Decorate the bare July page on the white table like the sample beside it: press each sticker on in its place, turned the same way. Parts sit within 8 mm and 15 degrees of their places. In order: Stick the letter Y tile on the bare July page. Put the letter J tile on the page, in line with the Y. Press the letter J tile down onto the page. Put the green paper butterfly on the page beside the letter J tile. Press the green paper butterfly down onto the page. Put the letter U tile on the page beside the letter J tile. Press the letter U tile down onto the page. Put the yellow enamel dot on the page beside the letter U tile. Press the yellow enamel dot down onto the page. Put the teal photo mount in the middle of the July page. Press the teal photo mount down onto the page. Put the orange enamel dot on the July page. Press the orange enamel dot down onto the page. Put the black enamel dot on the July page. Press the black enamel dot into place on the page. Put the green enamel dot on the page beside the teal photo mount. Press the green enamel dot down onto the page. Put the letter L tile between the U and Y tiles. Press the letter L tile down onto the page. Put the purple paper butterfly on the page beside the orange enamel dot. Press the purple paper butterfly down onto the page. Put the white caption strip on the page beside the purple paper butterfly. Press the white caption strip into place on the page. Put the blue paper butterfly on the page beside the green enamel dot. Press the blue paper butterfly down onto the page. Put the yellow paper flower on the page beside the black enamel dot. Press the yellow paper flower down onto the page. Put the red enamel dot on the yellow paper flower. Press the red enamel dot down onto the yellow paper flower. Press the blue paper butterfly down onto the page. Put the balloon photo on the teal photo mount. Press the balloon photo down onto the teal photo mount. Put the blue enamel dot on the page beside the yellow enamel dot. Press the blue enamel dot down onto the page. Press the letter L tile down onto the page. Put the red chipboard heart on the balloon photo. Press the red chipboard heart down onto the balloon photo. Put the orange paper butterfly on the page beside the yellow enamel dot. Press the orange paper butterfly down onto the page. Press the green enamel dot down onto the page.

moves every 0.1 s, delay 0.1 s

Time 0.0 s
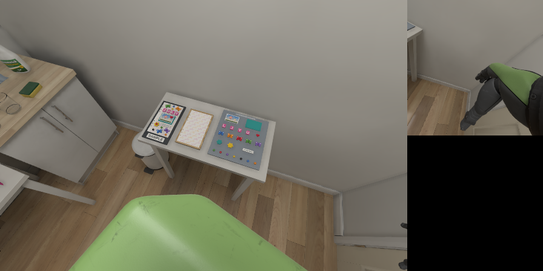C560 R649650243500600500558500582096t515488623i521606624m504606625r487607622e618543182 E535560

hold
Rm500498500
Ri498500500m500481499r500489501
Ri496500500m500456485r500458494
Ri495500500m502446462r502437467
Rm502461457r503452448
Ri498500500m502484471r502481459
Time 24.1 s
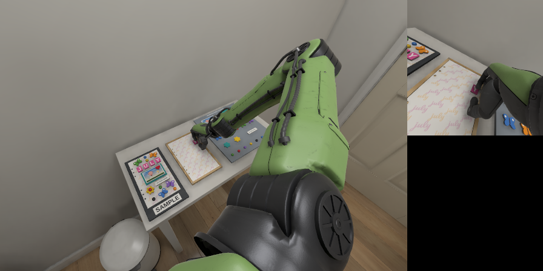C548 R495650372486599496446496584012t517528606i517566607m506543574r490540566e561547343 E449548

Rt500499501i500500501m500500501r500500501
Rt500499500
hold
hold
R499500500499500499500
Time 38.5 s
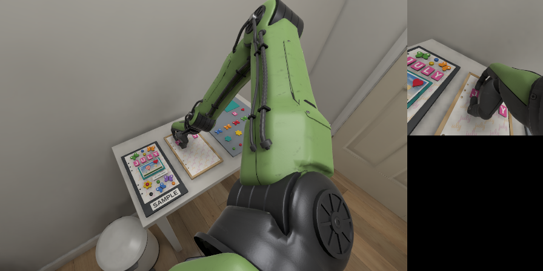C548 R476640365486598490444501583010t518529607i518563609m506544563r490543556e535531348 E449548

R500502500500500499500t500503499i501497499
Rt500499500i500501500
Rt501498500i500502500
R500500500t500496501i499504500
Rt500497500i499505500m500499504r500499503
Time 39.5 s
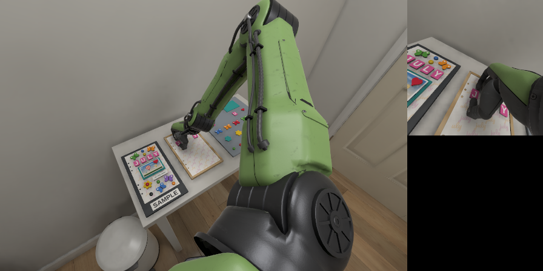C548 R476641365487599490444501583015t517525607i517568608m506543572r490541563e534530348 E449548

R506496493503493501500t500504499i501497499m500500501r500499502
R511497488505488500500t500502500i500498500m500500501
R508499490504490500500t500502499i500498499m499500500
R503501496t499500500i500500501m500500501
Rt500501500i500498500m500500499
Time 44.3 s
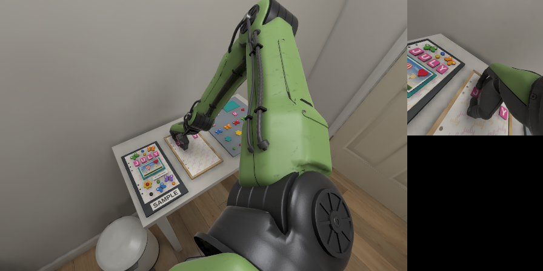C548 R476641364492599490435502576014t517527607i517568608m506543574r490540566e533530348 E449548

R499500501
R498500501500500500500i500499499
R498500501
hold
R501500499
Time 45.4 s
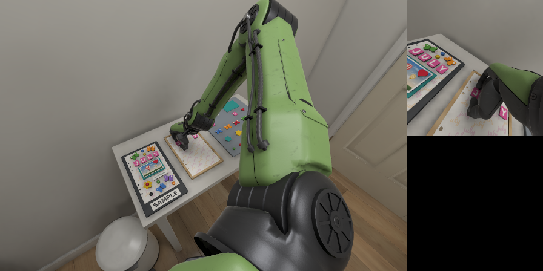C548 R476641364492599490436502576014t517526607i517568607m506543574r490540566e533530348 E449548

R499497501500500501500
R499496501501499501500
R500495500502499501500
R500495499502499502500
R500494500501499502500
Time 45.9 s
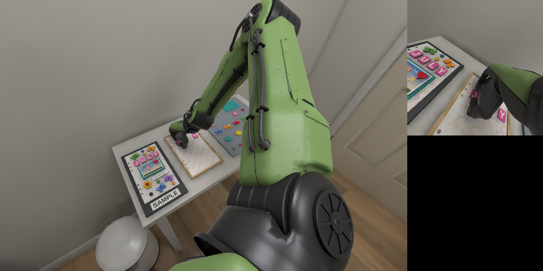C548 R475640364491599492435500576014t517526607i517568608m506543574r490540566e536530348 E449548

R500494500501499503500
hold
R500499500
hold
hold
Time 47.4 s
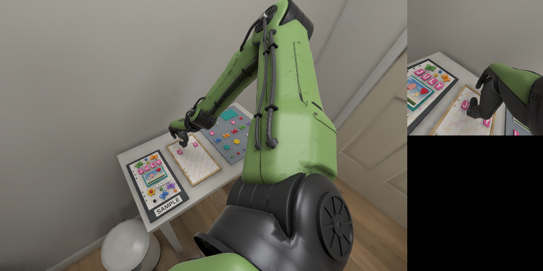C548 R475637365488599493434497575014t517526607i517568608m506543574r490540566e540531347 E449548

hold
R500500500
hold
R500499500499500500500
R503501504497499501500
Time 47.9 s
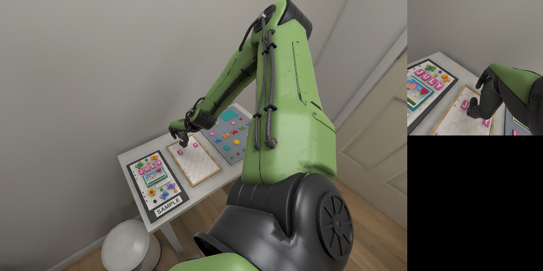C548 R475637364488599493434497575014t517526607i517568608m506543574r490540566e540531347 E449548

R507503509495498502500
R513506515493497504500
R520508520491496505500
R530510524491495505500
R538510527492495505500
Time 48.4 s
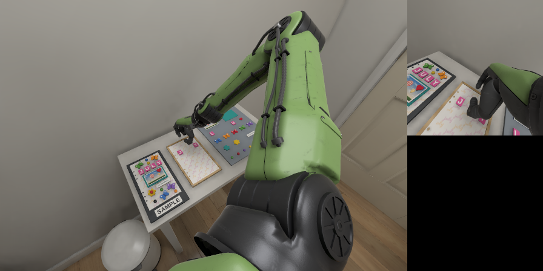C548 R481640370483597482431502572014t517526607i517568608m506543574r490540566e550537346 E449548

R544510526493497505500
R547509524495498504500
R548508523
R547506522499499501500
R547505520500500501500
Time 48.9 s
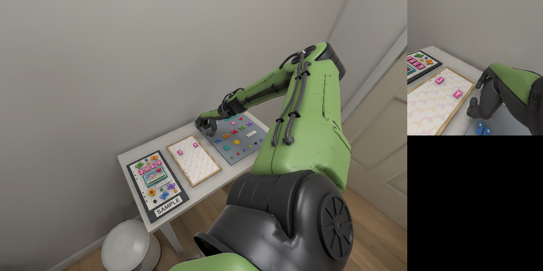C548 R507645385477593470426504568014t517526607i517568608m506543574r490540566e566551341 E449548

R548506519502502499500
R549506518503503498500
R549505517504504497500
R549506516505505495500
R546507515506506494500
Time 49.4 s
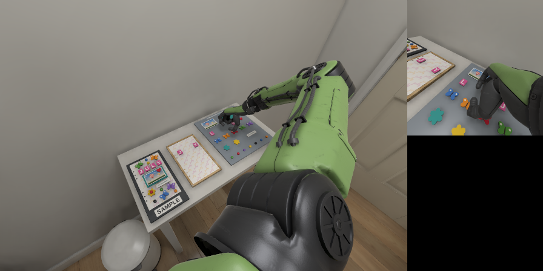C548 R534648395478594476430502571014t517526607i517568608m506543574r490540566e572557336 E449548

R540507513506506493500
R531507510505506493500
R520506506504505494500
R511504504502503496500
R504502502501501498500
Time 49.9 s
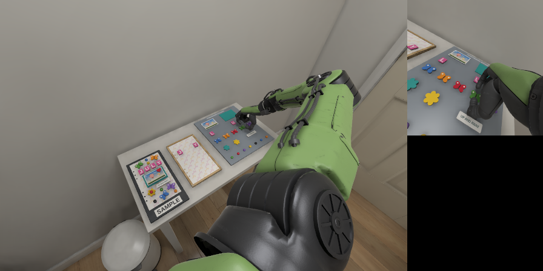C548 R552652401486598486437503578014t517526607i517568608m506543574r490540566e575560335 E449548

hold
hold
hold
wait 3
R499500499
hold
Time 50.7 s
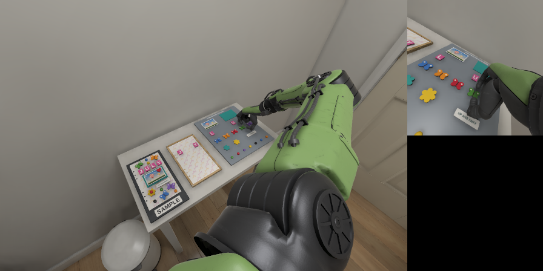C548 R552652401487598486438503578014t517526607i517568608m506543574r490540566e575559335 E449548

hold
R497505503504503497500
R495511506507506494500
R496511504506506494500
R498508502504504496500
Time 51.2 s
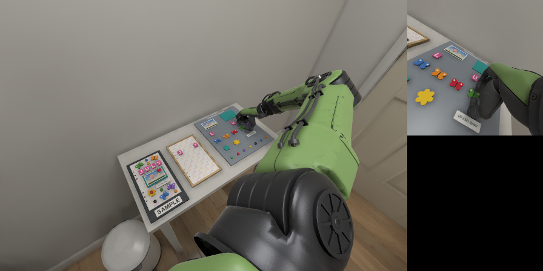C548 R551655403491599492441502581014t517526607i517568608m506543574r490540566e575560335 E449548

R500505501503502498500
R500504500
hold
hold
Rt500505500i500494500
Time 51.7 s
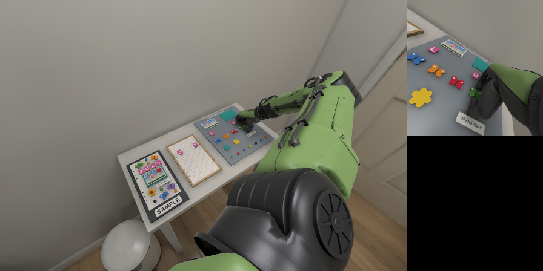C548 R551658403495600496444500583014t517526607i517568608m506543574r490540566e575560334 E449548

hold
Ri501494500
Ri501494499
Rt500501500i501494500
Ri500499500
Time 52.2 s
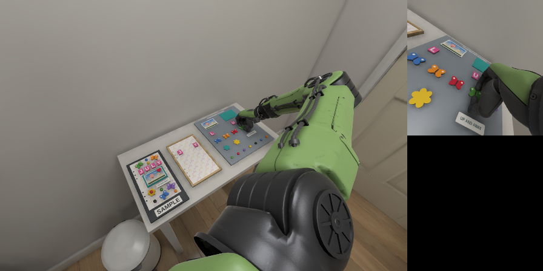C548 R551657404495600496444500583006t517531607i518560609m506543574r490540566e575560334 E449548

R500500499t501502498i501496497m500500499r500500499
Rt501506496i502492495m500500497r500500497
Rt501509495i502489494
Rm500500497r500500497
R500499500t501511494i502487493m500500497r500500497
R500497500499499500500m500500497
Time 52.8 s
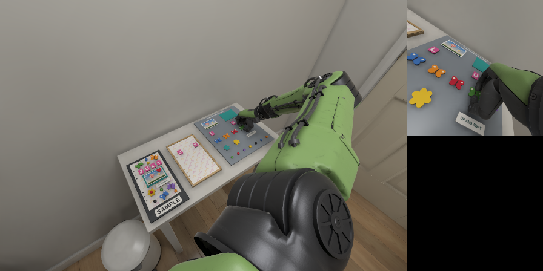C548 R551658403495600496444500583005t518532607i518560608m506543571r490540562e575560334 E449548

R500493500497498502500t500507496i501490495m500500497r500500497
R500488500496497504500t500504498i501493497m500500497
R500488500496497504500m500500497r500501497
R500493500m500500497
Rm500500497
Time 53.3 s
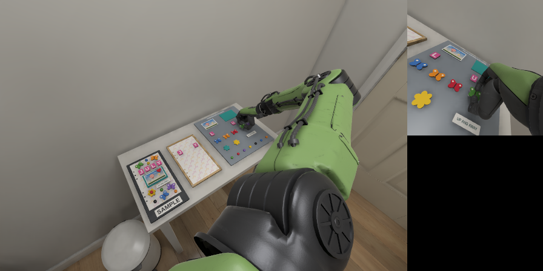C548 R551654403490599490441502581005t518532607i518560609m506543566r490541558e574559335 E449548

Rm500501498r500501499
hold
R497498499499498501500
R492494498498496503500i501493496m500501499r500501499
R483490497497494504500
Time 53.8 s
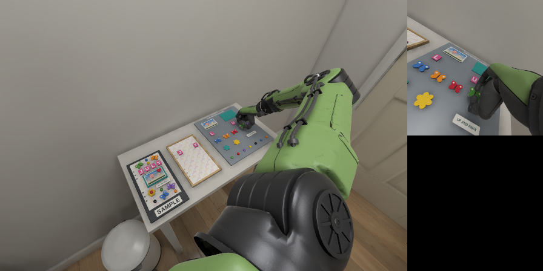C548 R549652403488599488439502579006t518532607i518560609m506545563r490542556e574558335 E449548

R473487494497492505500
R463485491496491506500
R457484489496490506500
R455485488496491505500
R454486487497491504500
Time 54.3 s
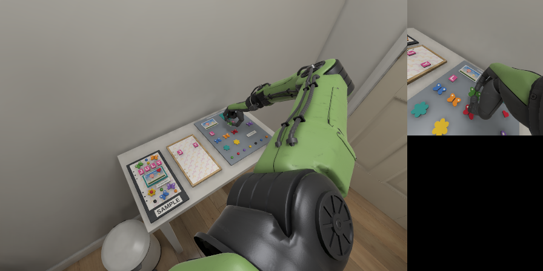C548 R529645398482596479426501567006t518531607i518559609m506545562r490543556e569554339 E449548

R454487486498492502500
R454487484498493501500
R454487484499493501500
R454487483501494500500
R454488482502495499500
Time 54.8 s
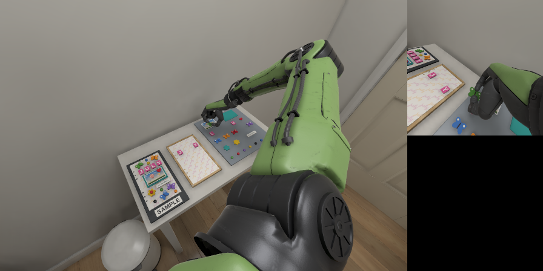C548 R504638390483595474418501557006t518531607i518559609m506545562r490543556e560545343 E449548

R455488481503496498500
R455489480505496498500
R455489479507497497500
R458490478508498495500
R463491478510500495500
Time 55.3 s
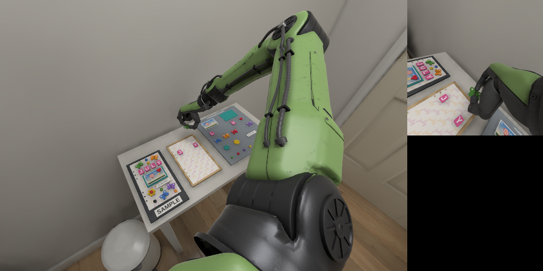C548 R482633380490598482414500551006t518531607i518559609m506545562r490543556e550535346 E449548

R473495481510501496500
R484497487507501497500
R493499494504501498500t499505497
R498500498
R500500499501500500500
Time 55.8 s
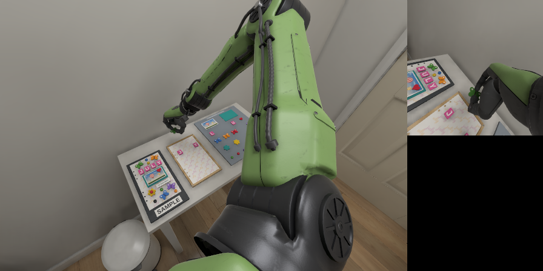C548 R472631374496600495415499552006t518532607i518560609m506545562r490543556e537526347 E449548

hold
hold
R501502500
R500508500e500507500
R500516500e500516500
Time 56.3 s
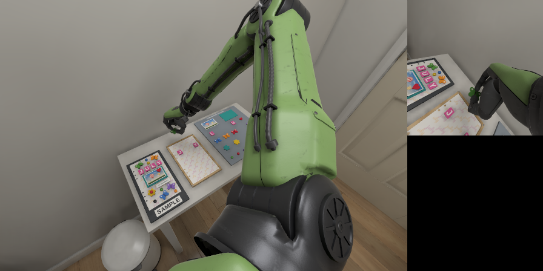C548 R472631374496600496415499552006t518532607i518560609m506545562r490543556e537526347 E449548

R499523500e498521500
R499527501e495522501
R499527500e495522501
R499526500e497522500
R499524500e499522500
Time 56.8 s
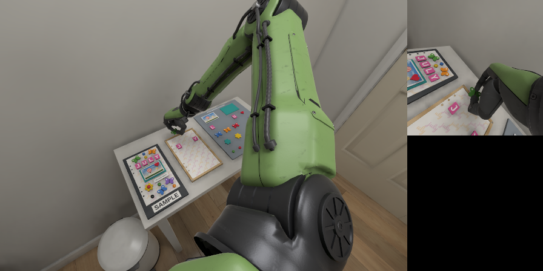C548 R472632373497600496415500553006t518532607i518560609m506545562r490543556e536526347 E449548

R499523501e500522500
R499520501e502521500
R499514500e504518499
R499505500
hold
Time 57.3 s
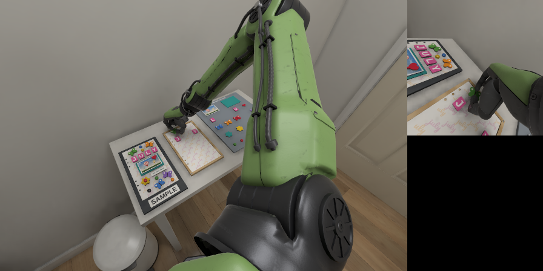C548 R472631373496600496415499552006t518532607i518560609m506545562r490543556e537526346 E449548

hold
hold
R500504500500501498500
R500507500500501497500
R500506500500501497500
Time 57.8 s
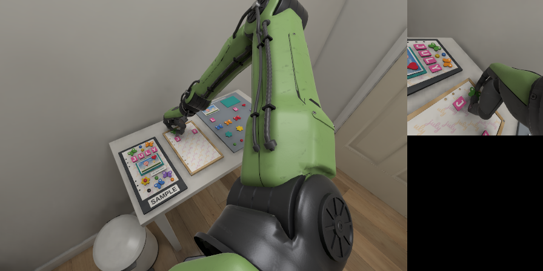C548 R472633374498600496415501553006t518532607i518560609m506545562r490543556e534526347 E449548

R500503500t498503498i501494497
R500502500t499501499i500498499
Rt500499500i500501500
Rt501497501i500502500
Rt501496500i500504500
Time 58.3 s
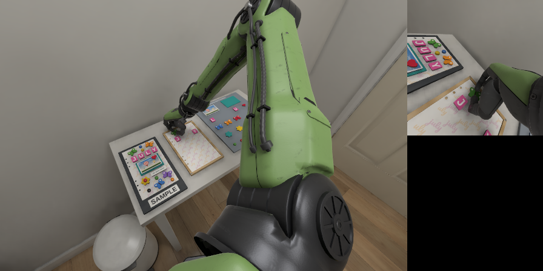C548 R472634374500600496416502554007t517531607i518560609m506545562r490543556e533526347 E449548

Ri499506500m500499503r500499503
Rt499500499i499504499m500498507r500498506
Rm500499508r500497506
Ri500500499m500500506r500499506
R500498499500499501500m500500505r500500504
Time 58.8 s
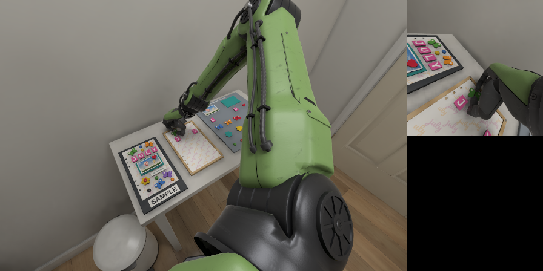C548 R472634374500600496416502554011t517529607i517566608m506543571r490540563e533526347 E449548

R502496499499499503500t500499500r500500503
R510496496500497507500i500501500
R515498493501496510500r500500501
R511501494500498507500
hold
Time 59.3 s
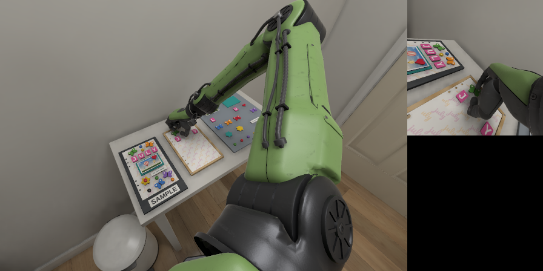C548 R476632372489599496414493550012t517528607i517566608m506543574r490540566e546531346 E449548

R498501499
hold
hold
hold
hold
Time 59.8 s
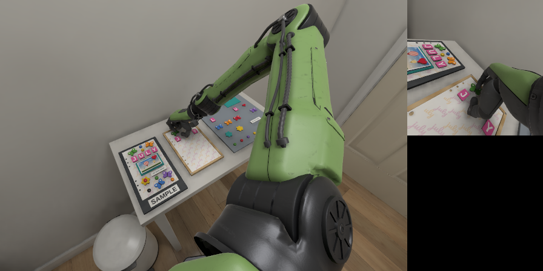C548 R476633371489599495414493550012t517528607i517566608m506543574r490540566e549533346 E449548

hold
R500500500
hold
hold
R500500500
hold
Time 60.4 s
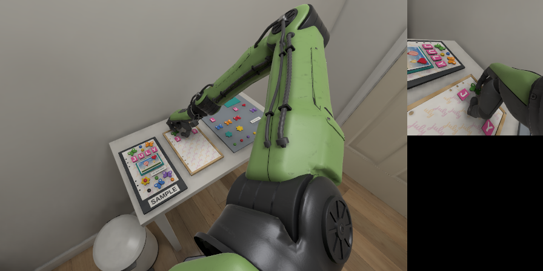C548 R476633371489599495414493550012t517528607i517566608m506543574r490540566e549533346 E449548

hold
R500501499
R501502499500500499500
R501503499499500498500
R500503500499500498500
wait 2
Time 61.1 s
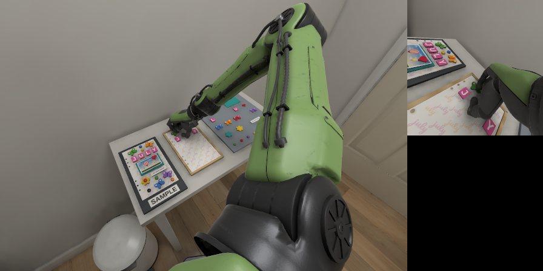C548 R476634371491599495414495550012t517528607i517566607m506543574r490540566e547532346 E449548

hold
hold
R500499500500500501500i500500501
R500498500501500502500
hold
hold
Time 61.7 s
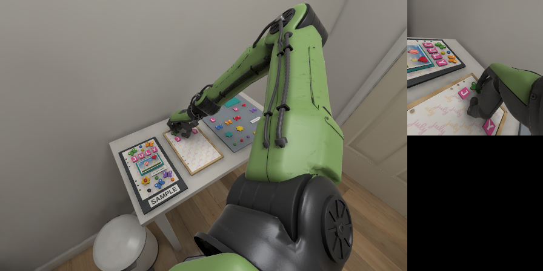C548 R476633371490599495414494550012t517528607i517566608m506543574r490540566e548533346 E449548

R499501500500500499500
R499503500499500498500
hold
R500501499
R501499499500500501500
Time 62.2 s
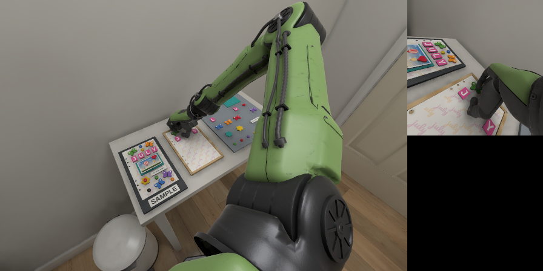C548 R476633371491599495414495550012t517528607i518566607m506543574r490540566e547532346 E449548

R501498499501500502500
hold
hold
R499501500499500499500
R499503500499500498500
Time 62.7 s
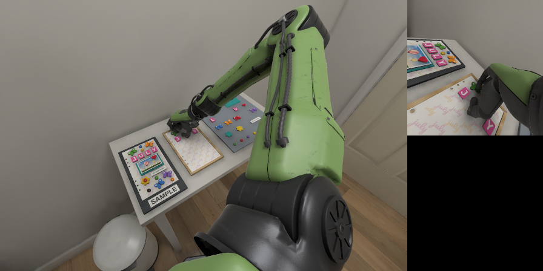C548 R476633371490599495414493550012t517528607i518566608m506543574r490540566e548533346 E449548

R499502500499500498500
R500501500500500499500
R501499499501500501500
R501497499501500503500
R501497500501500503500
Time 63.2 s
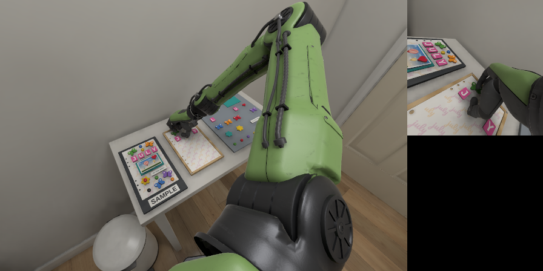C548 R476633371491599495414495550012t517528607i518566608m506543574r490540566e548532346 E449548

R499497501501500501500
R492498503499502495500
R485500506498505491500
R486502505498504492500
R494504501499502496500
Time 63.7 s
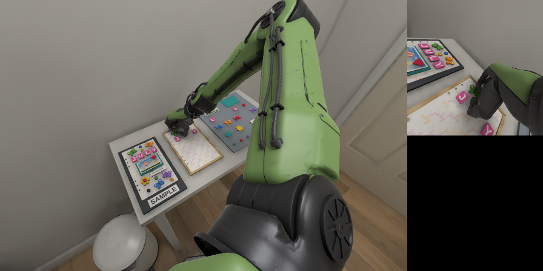C548 R473633373496600495416500554012t517528607i518566608m506543574r490540566e536527347 E449548

R501504499
R503502499500501500500
R502501499500500500500
hold
R501500499
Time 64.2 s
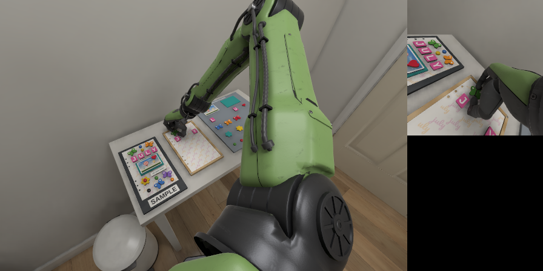C548 R473634373498600494417502555012t517528607i518566608m506543574r490540566e535527347 E449548

hold
hold
hold
R499500501i500500499
R498499501
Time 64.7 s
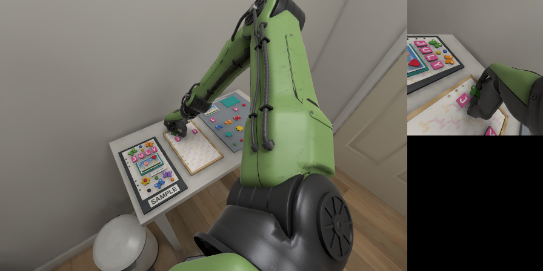C548 R473634373498600494416502555012t517528607i518566608m506543574r490540566e535527347 E449548

hold
hold
R501500500
R502500499
hold
